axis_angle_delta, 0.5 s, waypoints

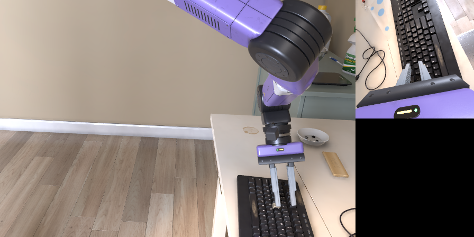R 725 -34 36, 15 -45 -88, -97 11 -22, 26. Camera 442 -763 585, 0 91 -42, 100 2 4

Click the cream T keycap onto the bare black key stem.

position: -0.7 -0.3 5.8; rotation: 0.79 0.61 0.09 11.4; gripper: 6.3
